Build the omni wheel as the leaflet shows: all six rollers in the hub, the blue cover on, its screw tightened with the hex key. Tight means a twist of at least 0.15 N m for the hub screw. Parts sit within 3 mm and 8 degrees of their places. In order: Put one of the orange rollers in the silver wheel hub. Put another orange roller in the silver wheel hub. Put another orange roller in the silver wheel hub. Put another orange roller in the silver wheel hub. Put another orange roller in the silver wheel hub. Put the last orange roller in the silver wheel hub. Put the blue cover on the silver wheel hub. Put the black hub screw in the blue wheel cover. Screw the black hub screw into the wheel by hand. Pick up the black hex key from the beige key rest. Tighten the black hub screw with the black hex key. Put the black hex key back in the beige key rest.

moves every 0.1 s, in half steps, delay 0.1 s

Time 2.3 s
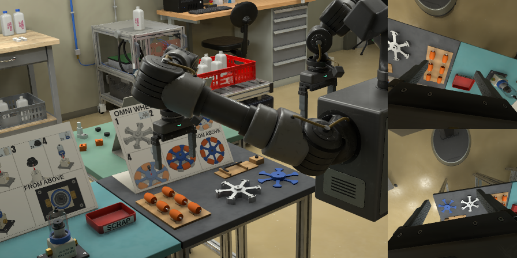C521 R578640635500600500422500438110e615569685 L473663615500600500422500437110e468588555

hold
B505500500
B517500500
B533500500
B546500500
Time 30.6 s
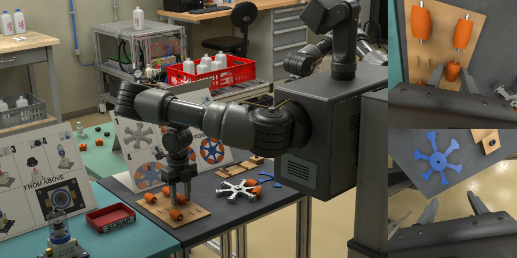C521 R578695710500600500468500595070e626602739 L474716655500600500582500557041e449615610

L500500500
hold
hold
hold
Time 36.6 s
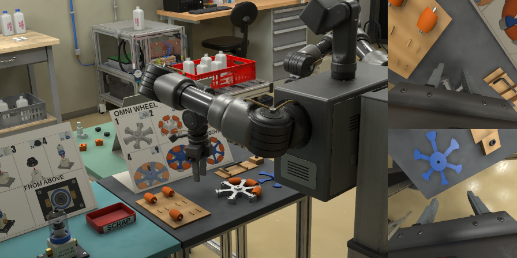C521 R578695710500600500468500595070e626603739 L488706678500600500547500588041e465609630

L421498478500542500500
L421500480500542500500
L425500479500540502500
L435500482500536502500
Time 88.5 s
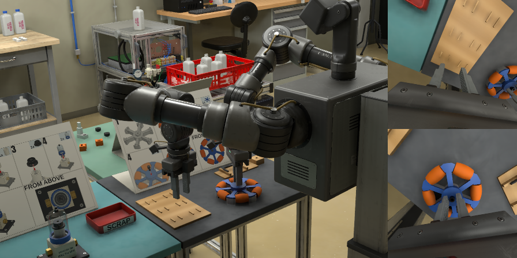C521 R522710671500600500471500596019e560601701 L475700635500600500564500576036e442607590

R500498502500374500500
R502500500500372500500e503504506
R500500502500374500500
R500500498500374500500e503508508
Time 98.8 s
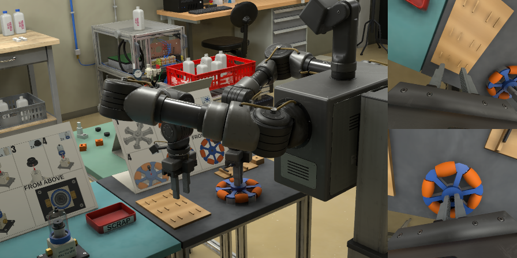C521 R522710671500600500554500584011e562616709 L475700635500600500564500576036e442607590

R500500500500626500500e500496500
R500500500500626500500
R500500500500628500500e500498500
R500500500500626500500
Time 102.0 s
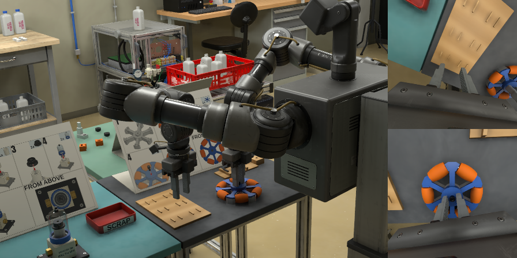C521 R522710671500600500561500580019e560602701 L475700635500600500564500576036e442607590

R500500502500376500500
R500500500500374500500e500500500
R500500500500374500500e500498500
R500500498500374500500e503502506
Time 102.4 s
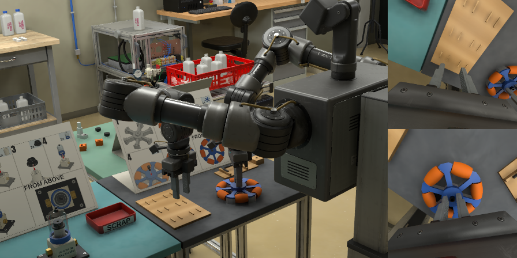C521 R522710671500600500481500598019e560602701 L475700635500600500564500576036e442607590

R500500500500374502500e500504502
R500500502500374500500e502500504
R500500502500374500500e500500500
R500500500500374500500
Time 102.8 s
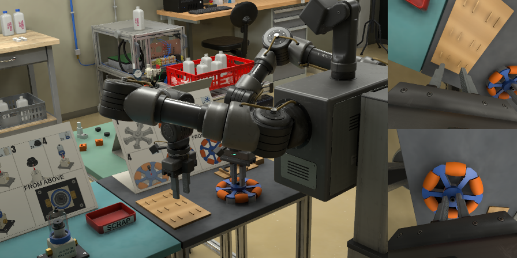C521 R522711671500600500415500552019e560602701 L475700635500600500564500576036e442607590

R500500498500372500500e500500500
R502498500500374500500
R502500500500398500500
R500498502500442500500
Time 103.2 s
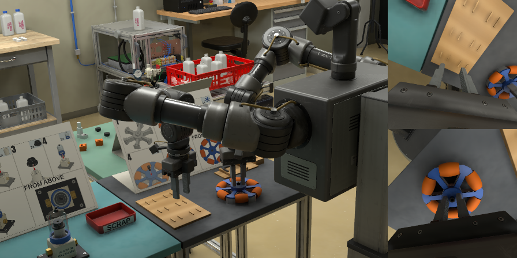C521 R522711670500600500404500472019e560602701 L475700635500600500564500576036e442607590

hold
R500500500
hold
hold
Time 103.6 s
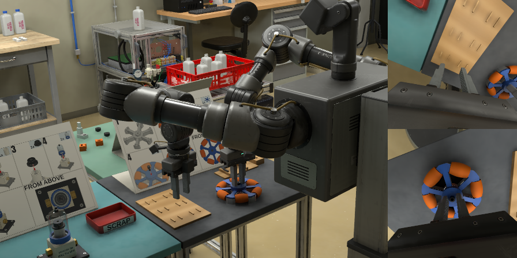C521 R522710671500600500414500448019e559600700 L475700635500600500564500576036e442607590

hold
R500498500500500500481
hold
R500500500
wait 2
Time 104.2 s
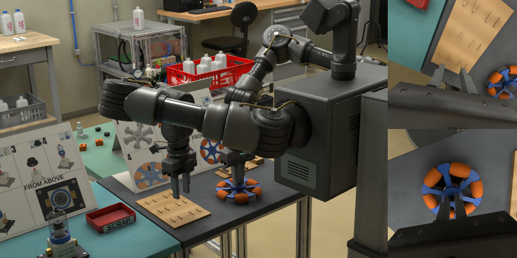C521 R522710671500600500414500448012e559600700 L475700635500600500564500576036e442607590

hold
R500500500500508500500
R500500500500544500500
R500500500500586500500
R500500500500614500500
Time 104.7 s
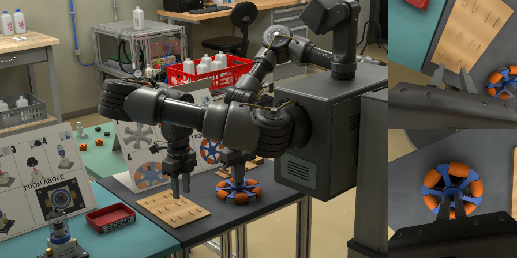C521 R522710671500600500410500457012e560601700 L475700635500600500564500576036e442607590

R500500500500620500500
R500500500500622500500
R500500498500620500500
R500500498500620500500
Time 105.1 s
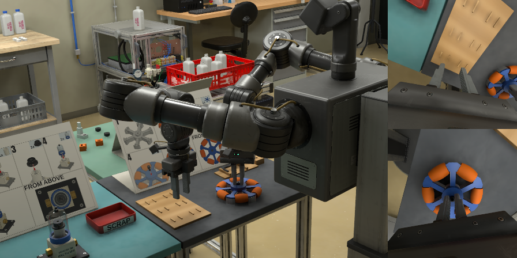C521 R522710671500600500405500531012e561606704 L475700635500600500564500576036e442607590

R500502498500620500500
R500502498500622500500
R500502498500622500500e506524513
R500502498500620500500
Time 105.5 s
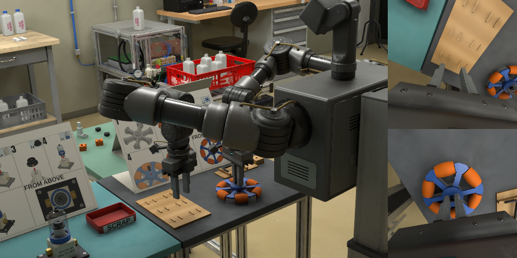C521 R522710671500600500457500590012e562612707 L475700635500600500564500576036e442607590

R500502498500620500500
R500502498500618500500e503522508
R500502498500620500500e500502500
R500502498500620500500
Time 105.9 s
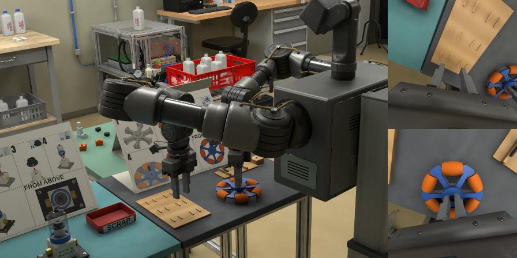C521 R522710671500600500534500594012e562616708 L475700635500600500564500576036e442607590

R500502498500622500500e500498500
R500502498500620500500e500496500
R500502498500620500500
R500502498500620500500e500500500
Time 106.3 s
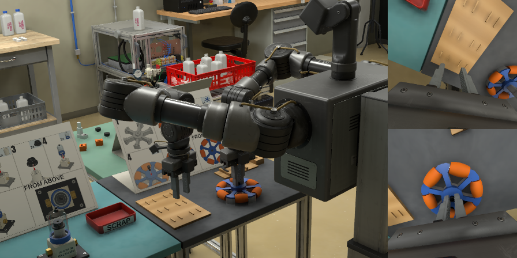C521 R522710671500600500591500541012e562616708 L475700635500600500564500576036e442607590

R500502498500620500500
R500502498500620500500e498494496
R500502498500620500500e500496500
R500502498500620500500
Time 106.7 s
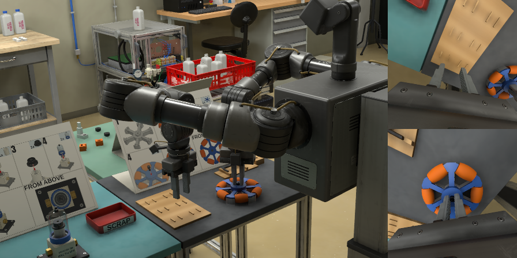C521 R522711671500600500593500463012e562616708 L475700635500600500564500576036e442607590

R500502498500620500500e500498500
R500502498498622500500
R500502498498614500500e502506504
R500502498500576500500
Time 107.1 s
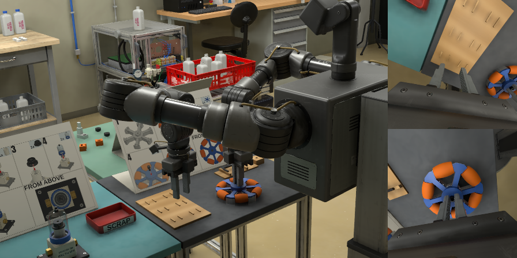C521 R522711671500600500539500408012e562616708 L475700635500600500564500576036e442607590

R500502498500534500514
R500502498500506500507
hold
hold
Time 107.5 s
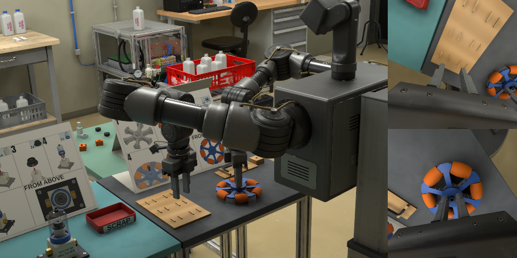C521 R522711671500600500506500400021e562617708 L475700635500600500564500576036e442607590

R502498502
R502490504
R501480508498498500500
R497472521498494500500 L506500501502496500500
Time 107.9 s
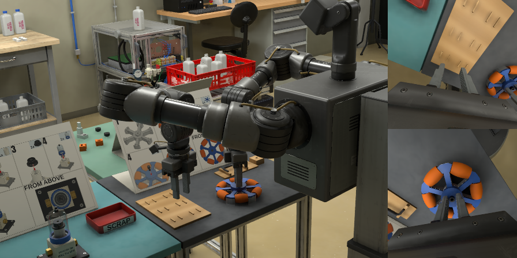C521 R522710671500600500507500400019e563617709 L475700635500600500564500577036e442607590

R494474535496488499500 L515502504504492499500
R493482557496482499500 L530504510506488497500
R492494578494476497500 L542504515508482497500e505500520
R492502594492470497500 L557506521512474496500e510502533
